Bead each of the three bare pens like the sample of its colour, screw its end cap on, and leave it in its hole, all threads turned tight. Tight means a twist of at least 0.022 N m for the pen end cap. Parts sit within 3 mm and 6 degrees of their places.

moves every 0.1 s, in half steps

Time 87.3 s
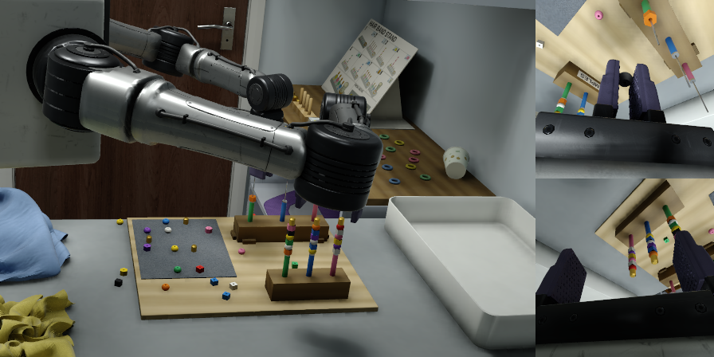C523 R543645567500600500407500537094e533590486 L514658632501600499562500578015e455611689

L482484564501494502500
L490502539
L496508517
L498506508
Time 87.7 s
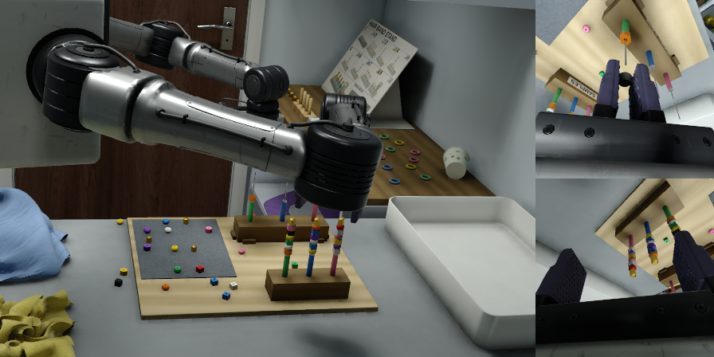C523 R543645567500600500407500537094e533590486 L511657642500600500560500580015e449610695

hold
hold
hold
L500508500
L500516500
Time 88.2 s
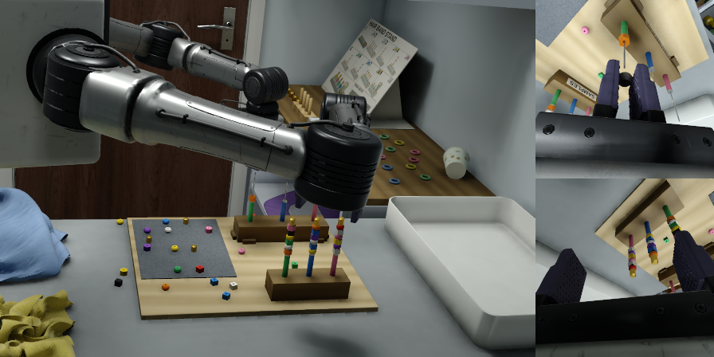C523 R543645567500600500407500537094e533590486 L511658642500600500560500580015e449610695

L500520500
L500520498e498504500
L500528500e499508498
L500538500e497514497
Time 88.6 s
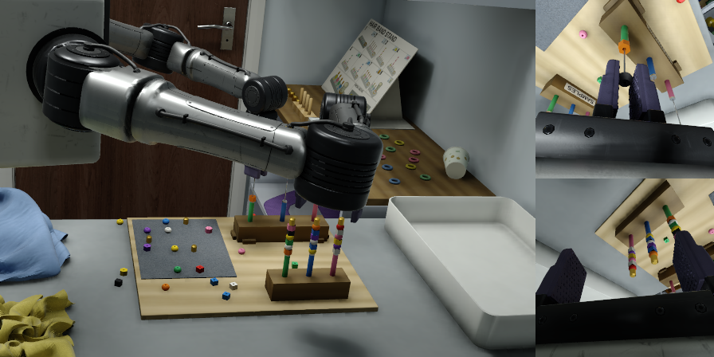C523 R543645567500600500407500537094e533590486 L511664642499600500560500580015e448612694

L498548500
L500550500
L500544500
L500532500
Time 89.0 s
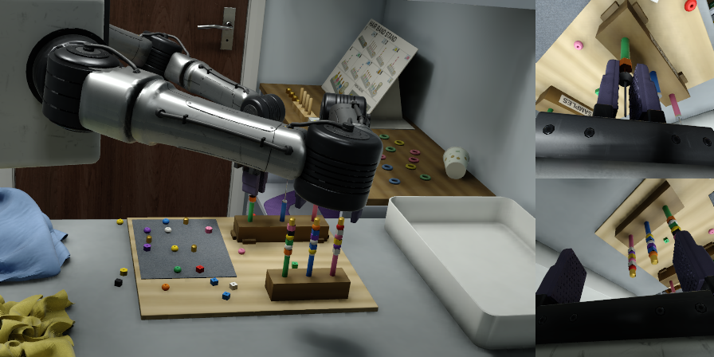C523 R543645567500600500407500537094e533590486 L511673642499600500560500580015e448616693

L500518500
hold
hold
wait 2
L500498500500500500510
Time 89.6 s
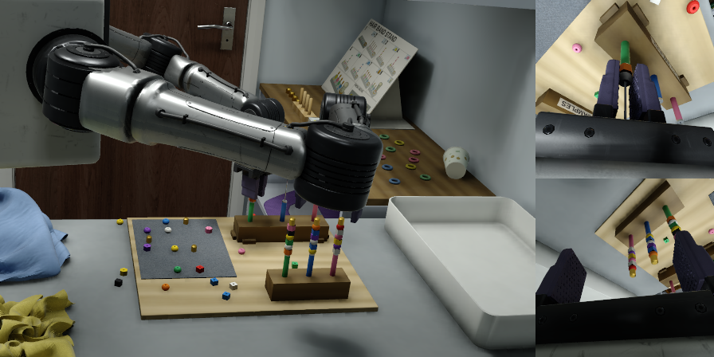C523 R543645567500600500407500537094e533590486 L511675642500600500560500580015e448617692

hold
hold
hold
L500498500
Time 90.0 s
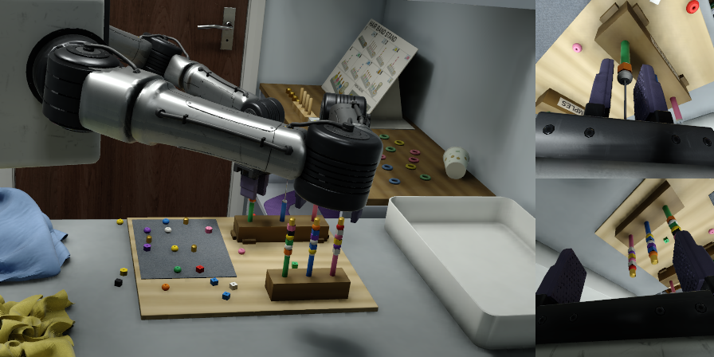C523 R543645567500600500407500537094e533590486 L511675642500600500560500580025e448617692

L500480500
L500456500500498500500
L504428499500492500500
L508414492500486500500
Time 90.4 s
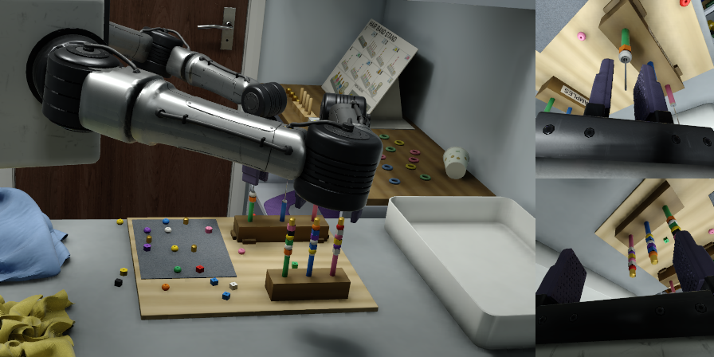C523 R543645567500600500407500537094e533590486 L511663642500600500557500582025e448614693

L522430477500478500500
L533466459500472500500e542490471
L542516448500468500500e548510456
L546552448500466500500
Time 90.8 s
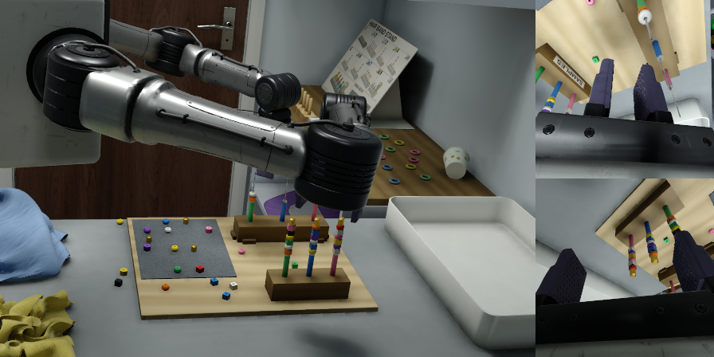C523 R543645567500600500407500537094e533590486 L519660633500600500538500592025e456611688

L544570447500464500500
L544574447500464500500
L544574449500464500500
L544574449500464498500
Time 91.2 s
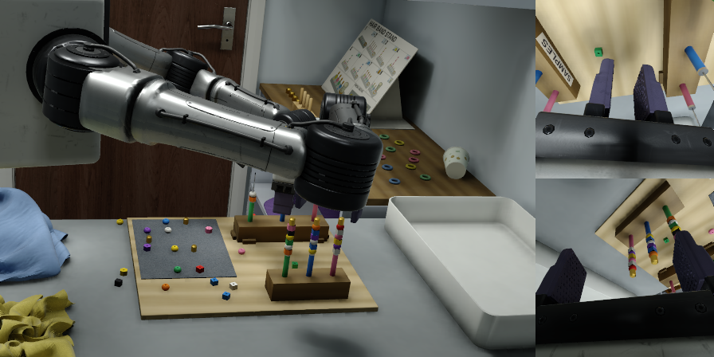C523 R543645567500600500407500537094e533590486 L528675622499600500512500599025e464620674

L543574451500464498500
L540570454500466498500
L530552464500476498500
L518534478500488498500
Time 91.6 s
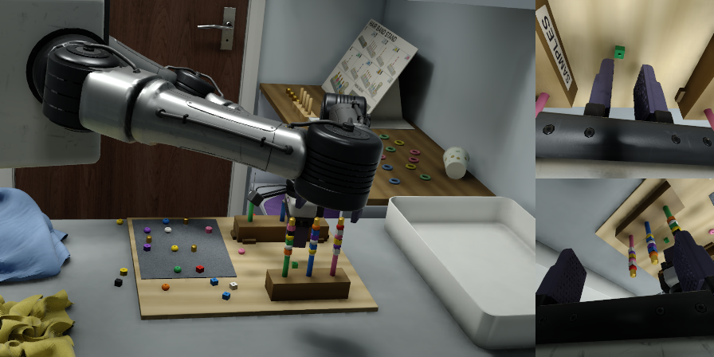C523 R543645567500600500407500537094e533590486 L535687613500600500492500600025e469627660

L509518490
L505510497500498500500
hold
hold
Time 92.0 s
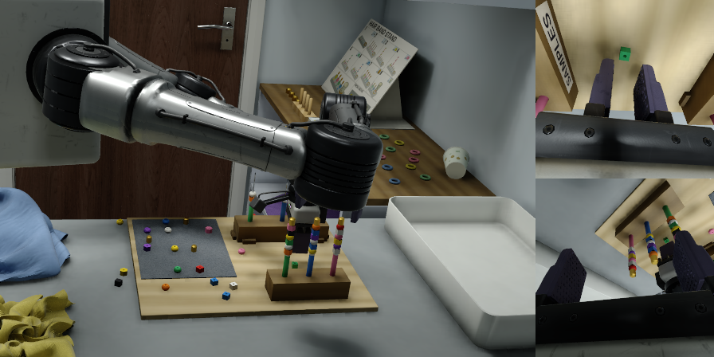C523 R543645567500600500407500537094e533590486 L536689612500600500490500599025e470628657

hold
hold
L500522500
L500542500
L498548500e497514487
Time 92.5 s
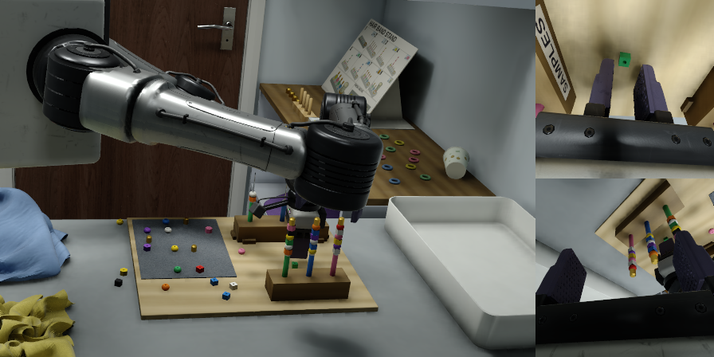C523 R543645567500600500407500537094e533590486 L536692612500600500490500600025e470630656

L498540500e499510489
L500528500e498508491
L500518500
hold
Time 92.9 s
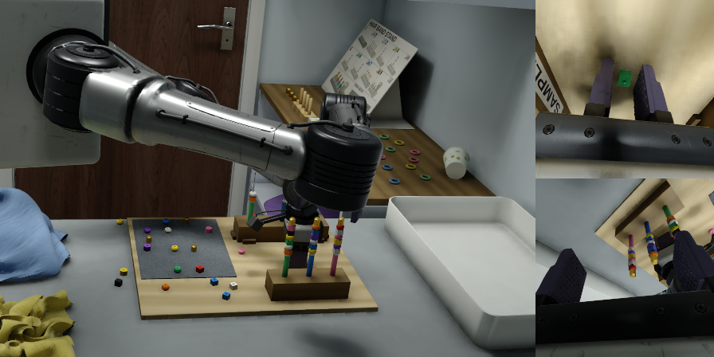C523 R543645567500600500407500537094e533590486 L536700612500600500490500600025e469632653

hold
L502500500500502500483
hold
hold
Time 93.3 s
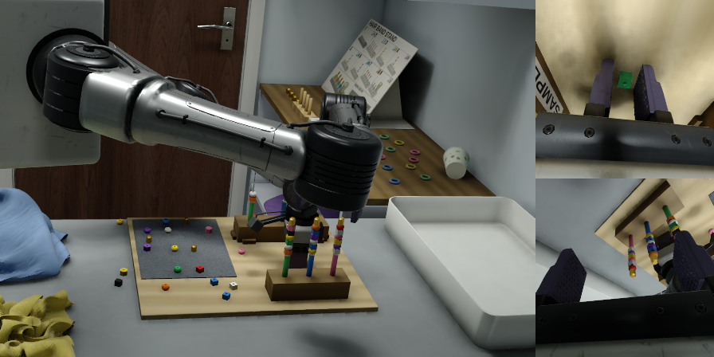C523 R543645567500600500407500537094e533590486 L536701612500600500491500600023e470632653

hold
hold
hold
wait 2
L497480503
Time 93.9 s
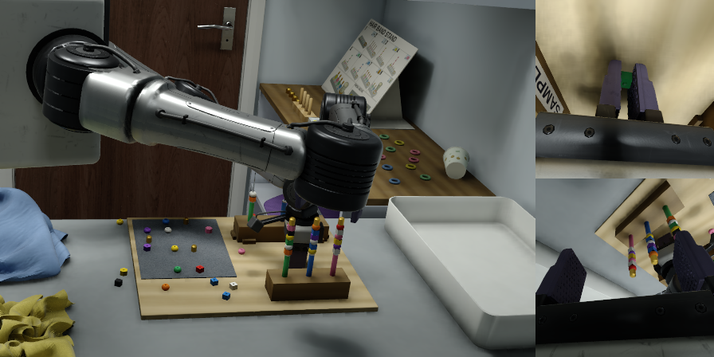C523 R543645567500600500407500537094e533590486 L536701612500600500491500600012e470632653

L492458508500498500500
L482436522500496500500
L470424536500494500500
L462418544500494500500
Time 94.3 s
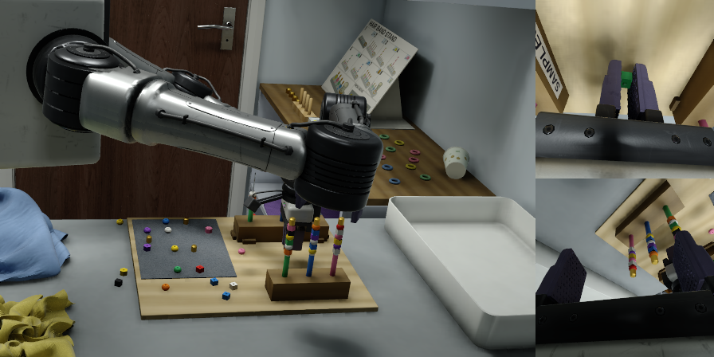C523 R543645567500600500407500537094e533590486 L533688616500600500488500599012e467628663

L459418548500492502500e470466573
L457420547500492502500e471462569
L459418550500494500500
L457420549500494502500
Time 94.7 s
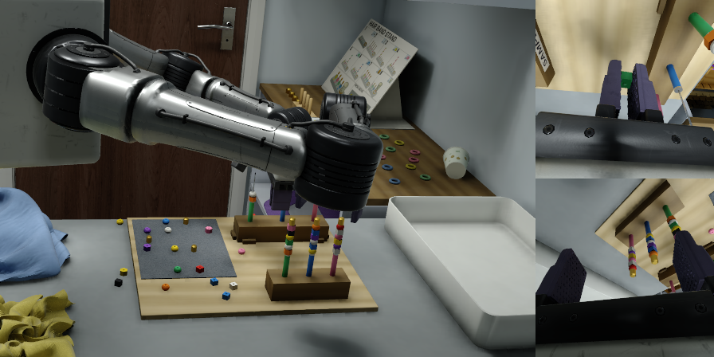C523 R543645567500600500407500537094e533590486 L524671627501600500483500599012e460621678

L456422551500492502500
L454434554500492502500
L453452556500494502500
L463480542
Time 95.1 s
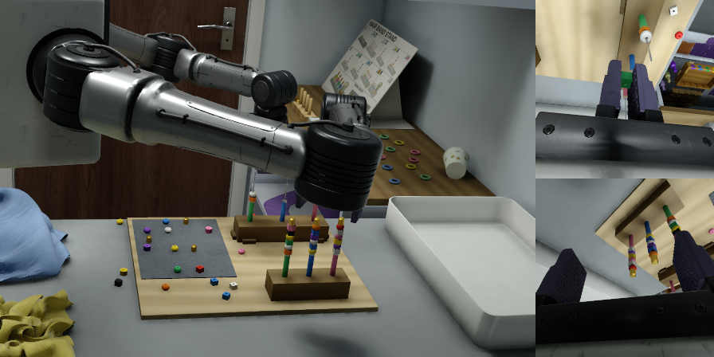C523 R543645567500600500407500537094e533590486 L514657638500600500478500598012e451615690

L475500527500498500500
L487508511
L494506507
hold
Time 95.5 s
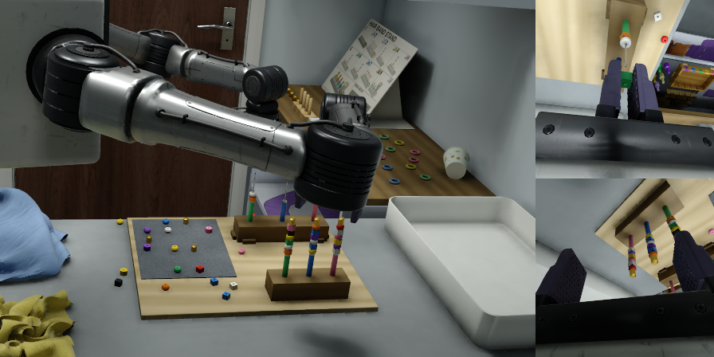C523 R543645567500600500407500537094e533590486 L511657642500600500477500597012e447615693

hold
hold
L500510498
L502518499
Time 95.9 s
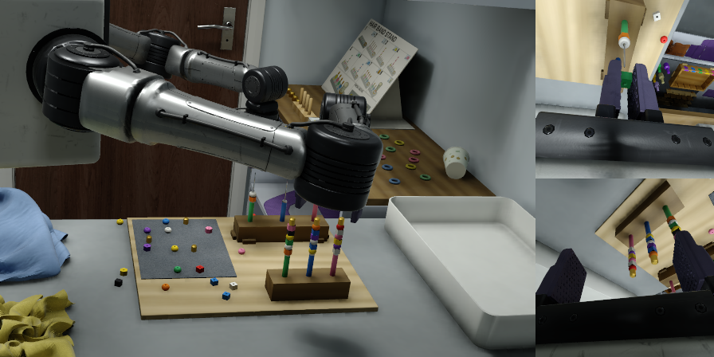C523 R543645567500600500407500537094e533590486 L511658642500600500477500597012e447615693

L500520500
L500518500
L500524500
L500532500
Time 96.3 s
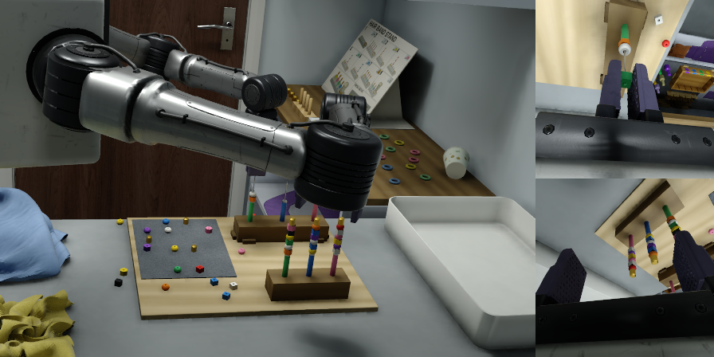C523 R543645567500600500407500537094e533590486 L511662642500600500477500597012e447618693

L500538500
L500540500
L500536500e499508496
L500526500
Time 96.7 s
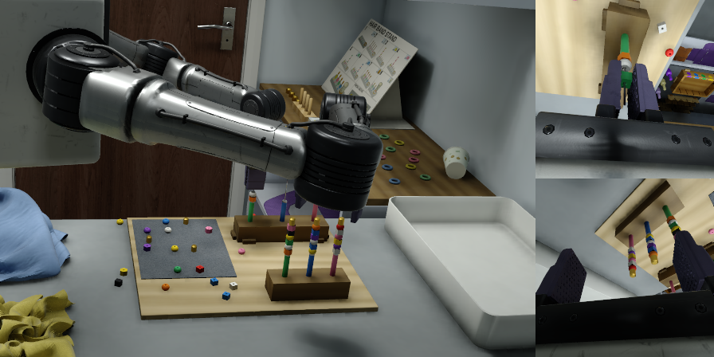C523 R543645567500600500407500537094e533590486 L511671642500600500477500597012e446621691

L502512500
hold
hold
hold
L500500500500500500516
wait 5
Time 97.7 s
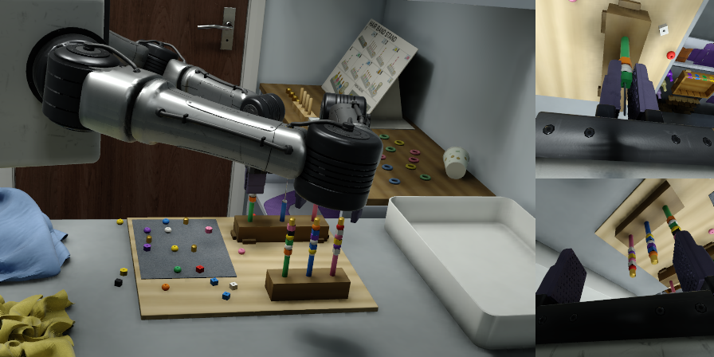C523 R543645567500600500407500537094e533590486 L511672642500600500477500597012e446621691

hold
hold
hold
hold
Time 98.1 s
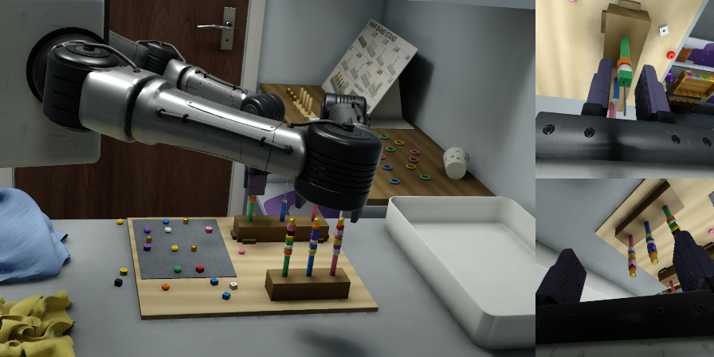C523 R543645567500600500407500537094e533590486 L511672642500600500477500597028e446621691

L500488500
L500470500
L497444497500502500500
L489420493500508500500
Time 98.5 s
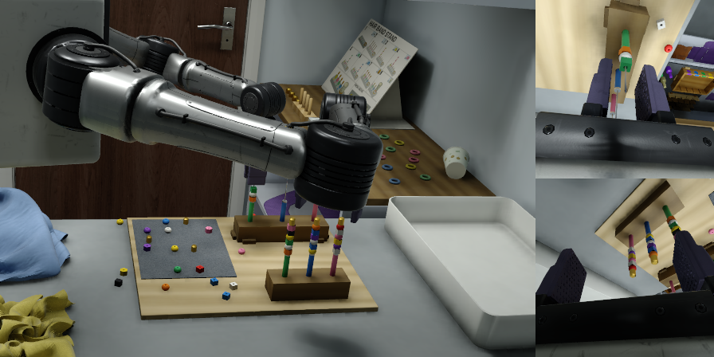C523 R543645567500600500407500537094e533590486 L511666642500600500478500598028e446619692

L473428483500514500500
L450464469500520500500
L436510457500522502500
L431546454500524502500
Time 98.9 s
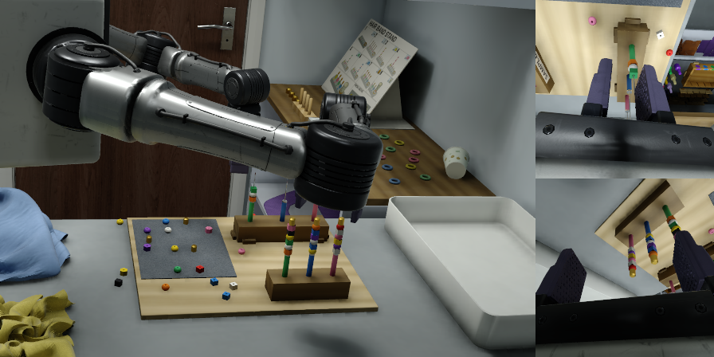C523 R543645567500600500407500537094e533590486 L500659635500600500493500600028e445616695

L433564455500526500500
L434570457500526500500e481534495
L436570457500524500500
L436570457500524502500
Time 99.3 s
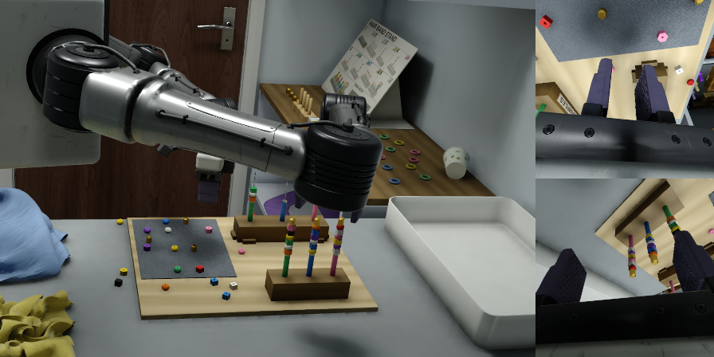C523 R543645567500600500407500537094e533590486 L486674626501600500512500599028e440624694

L436568457500526502500
L438568458500526500500
L449556467500520500500
L464536479500510500500
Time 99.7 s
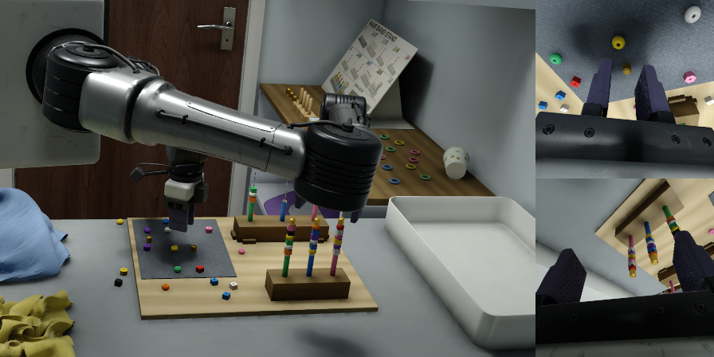C523 R543645567500600500407500537094e533590486 L474686618500600500527500596028e436632690

L482518489500504500500
L493510494
hold
hold
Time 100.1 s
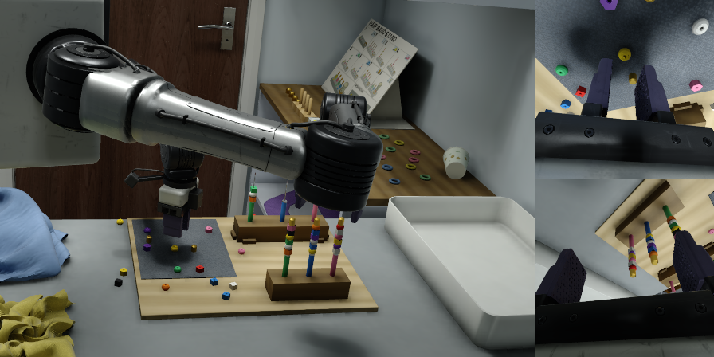C523 R543645567500600500407500537094e533590486 L472689617500600500529500596028e435634689

L500500500
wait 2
L500522500
L500542500
L498546500
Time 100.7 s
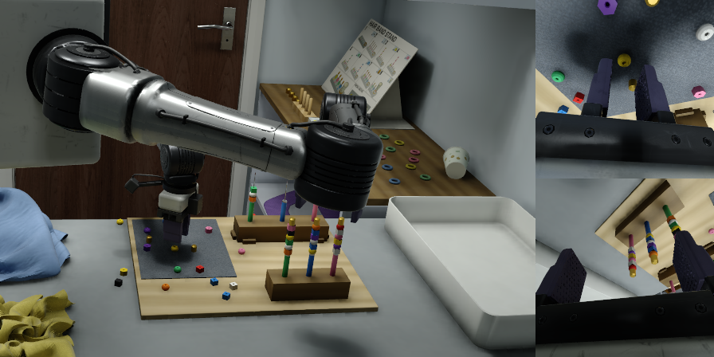C523 R543645567500600500407500537094e533590486 L472692617500600500529500596028e435636688

L498540500
L500528500
L502518500
Le502496500
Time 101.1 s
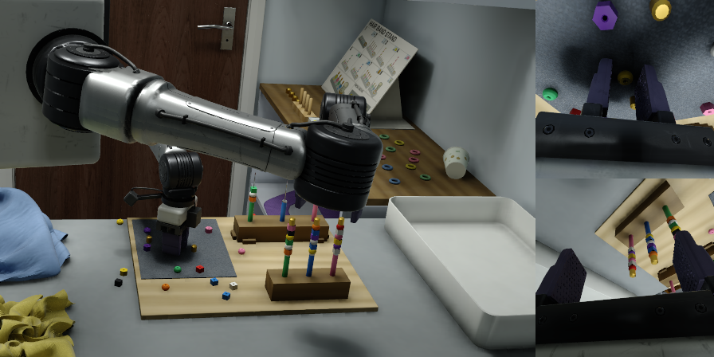C523 R543645567500600500407500537094e533590486 L472699616500600500529500596028e433639687

hold
hold
L498500500500500500481
L498500500
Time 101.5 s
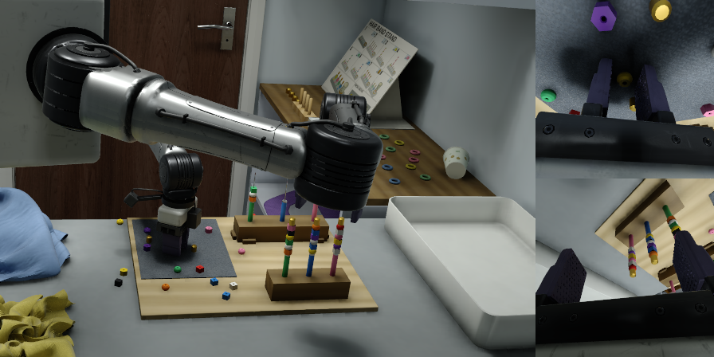C523 R543645567500600500407500537094e533590486 L472700617500600500529500596028e434638687

hold
hold
hold
hold
hold
L500500500500500500504
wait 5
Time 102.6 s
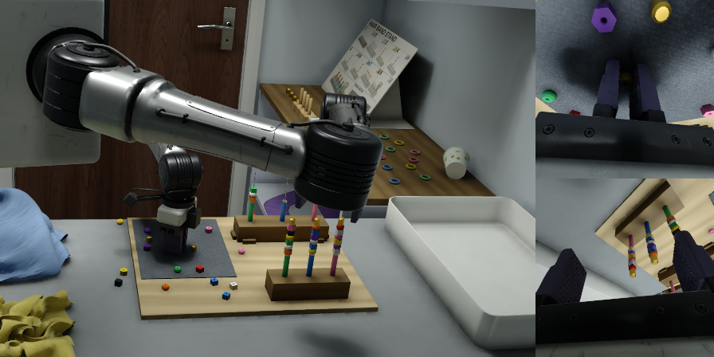C523 R543645567500600500407500537094e533590486 L472700617500600500529500596015e434638687

L503480503
L511456507500502500500
L528434519500508500500
L546420530500512500500
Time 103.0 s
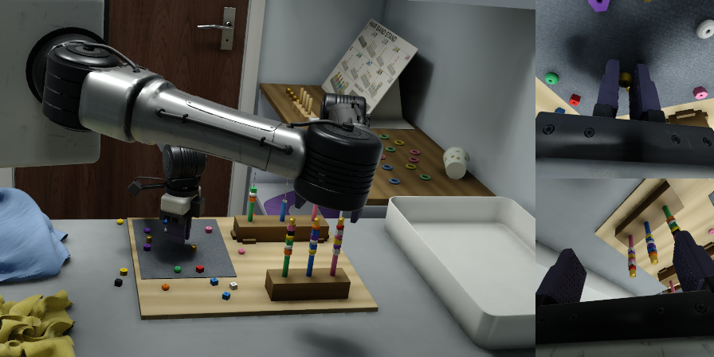C523 R543645567500600500407500537094e533590486 L474692618500600500531500595015e436634689

L557414537500512500500
L558416539500512500500
L558418539500514500500
L560420540500514500500e527438517
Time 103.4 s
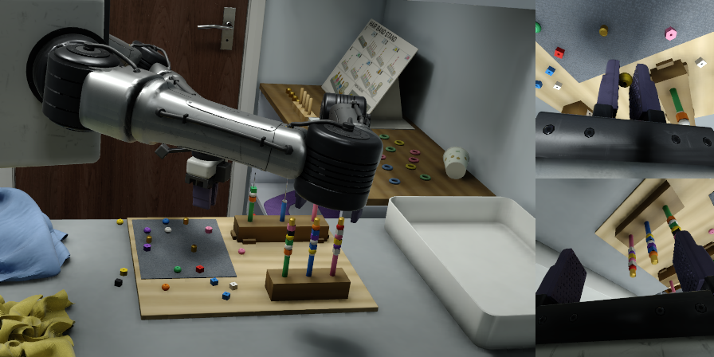C523 R543645567500600500407500537094e533590486 L487674626500600500540500591015e441622694

L564422543500512500500
L567428545500512500500
L572448549500514500500
L575468547500512500500
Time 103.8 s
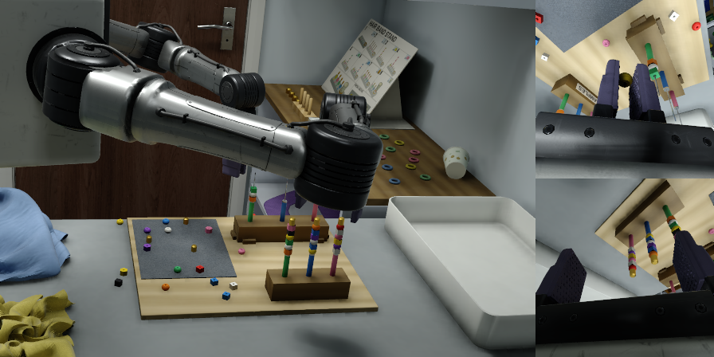C523 R543645567500600500407500537094e533590486 L501659636500600500549500587015e446611696

L559484537500508500500
L535496523
L517502513
L509500506
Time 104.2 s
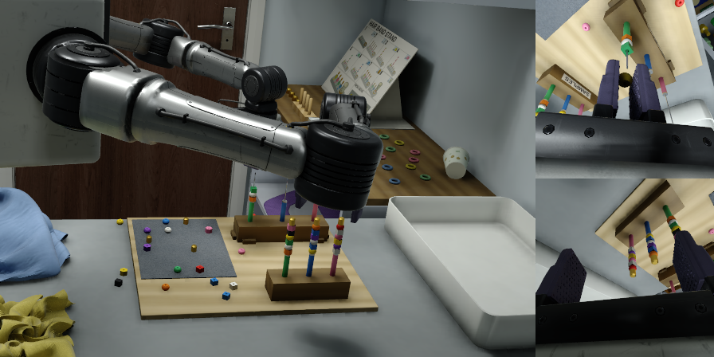C523 R543645567500600500407500537094e533590486 L510657642500600500552501585015e448609695

hold
hold
hold
L498512500
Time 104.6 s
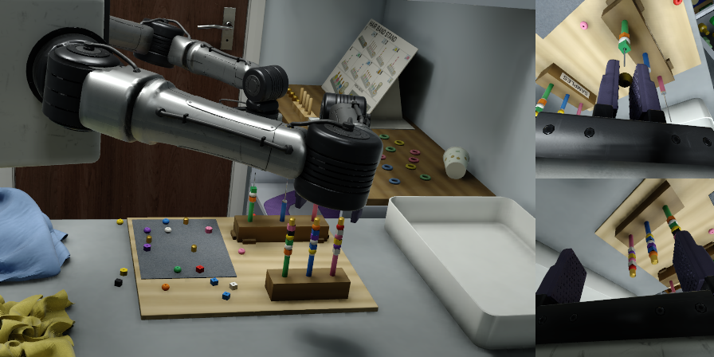C523 R543645567500600500407500537094e533590486 L511657642500600500552500585015e449609695

L498520500
L500522500
L500520500
L500528500
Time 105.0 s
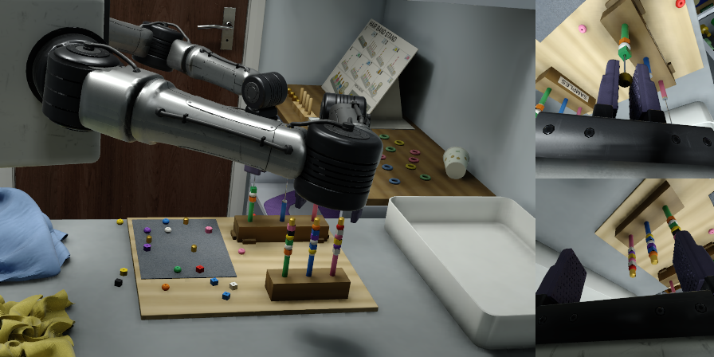C523 R543645567500600500407500537094e533590486 L511661642500600500552500585015e448611695

L500536500
L500538500
L500534500
L500522500
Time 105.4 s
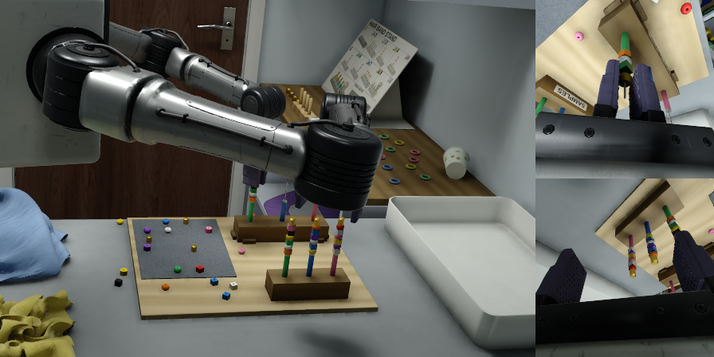C523 R543645567500600500407500537094e533590486 L511668642500600500552501585015e448614693

hold
hold
hold
L500500500500502500510
L500500500500502500509
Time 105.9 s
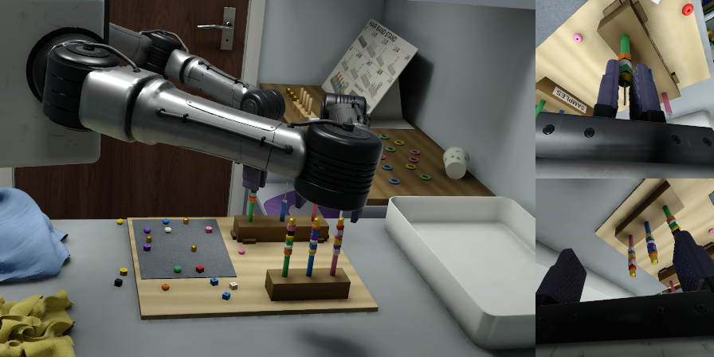C523 R543645567500600500407500537094e533590486 L511670642500600500553500585015e447615693

hold
hold
hold
hold
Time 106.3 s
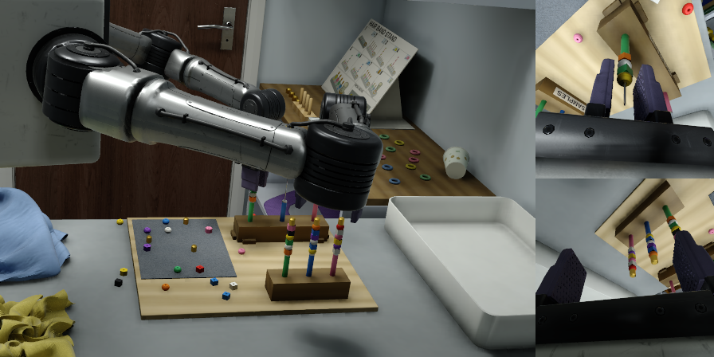C523 R543645567500600500407500537094e533590486 L511670642500600500553500585024e448615693

L500488500
L500468500
L498450500e503470511
L496438499500498500500
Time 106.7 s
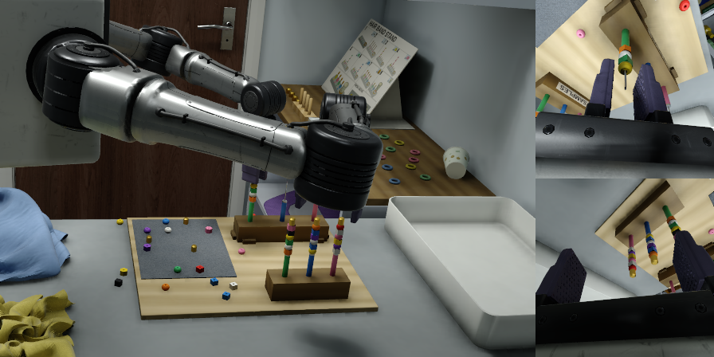C523 R543645567500600500407500537094e533590486 L511664642500600500553500585024e448612694

L482448483500496500500
L457474456500496500500
L435496437500496500500
L425506428500496500500
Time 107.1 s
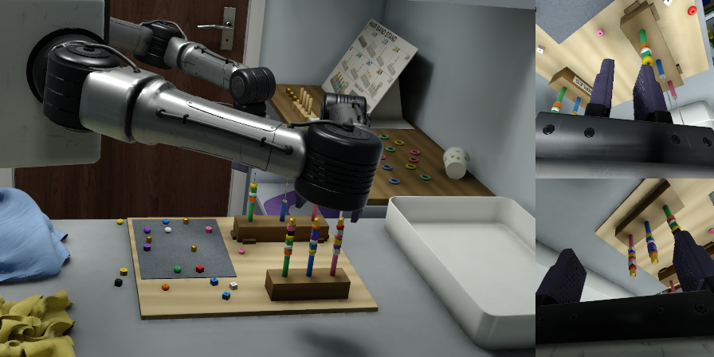C523 R543645567500600500407500537094e533590486 L502657634501600500551500586024e448610695

L423514427500496502500
L425524428500496502500
L427538428500496500500
L429548431500494500500
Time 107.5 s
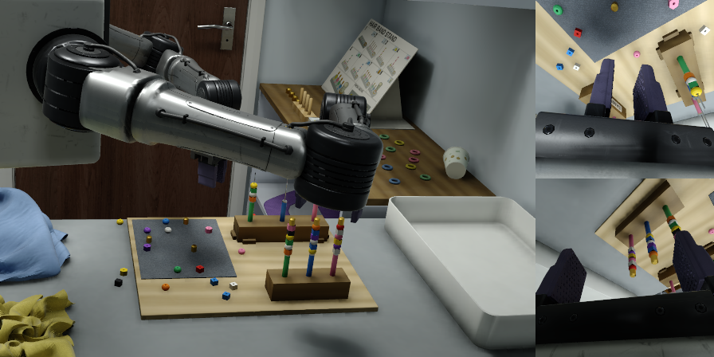C523 R543645567500600500407500537094e533590486 L488660621500600500548500588024e448618691

L430554433e506550468
L433554436500496502500
L433554436500496502500
L433554436500494500500
